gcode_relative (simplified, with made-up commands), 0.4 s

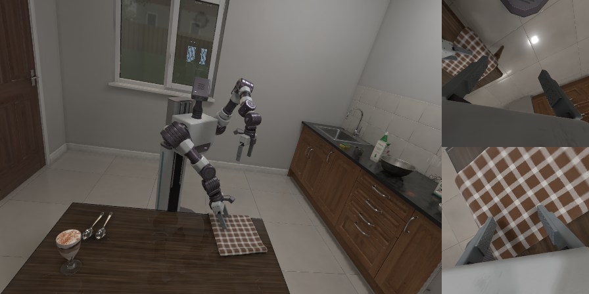R 571 -230 31, 42 26 -87, 52 -85 0, 84. L 445 22 286, 0 0 -100, 0 100 0, 104. Camera 1066 -1094 832, -54 75 -38, 76 63 18

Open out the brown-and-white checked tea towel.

T1 G91 G1 X-0.2 Y-1.0 Z-8.1
